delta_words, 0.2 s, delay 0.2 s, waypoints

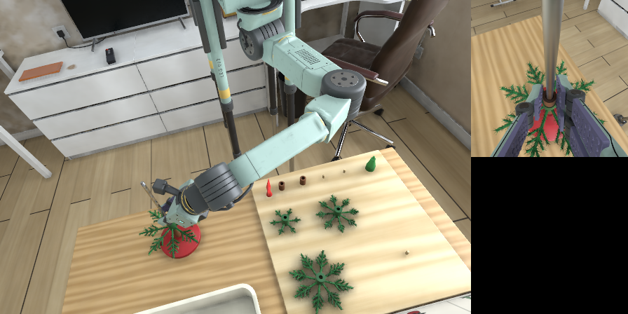R -261 584 337, -68 71 19, 27 0 96, 17. Camera 718, -11 75 65, 99 15 0

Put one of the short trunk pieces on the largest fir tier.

R right 0 tipaway 0 open 15
